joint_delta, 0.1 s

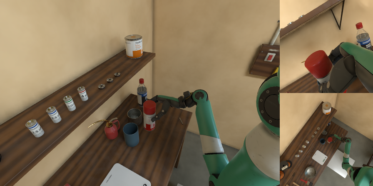R joints 60 -4 122 64 -91 11, 475 -187 236, 44 75 -49, 86 -51 0, 58, tips 21 18 153, 29 96 155, 5 97 154. Camera 241 287 786, 41 -68 -61, -87 -48 -5

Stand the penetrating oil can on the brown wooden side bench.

R503474450499526427486t503531494i499480497m501488497
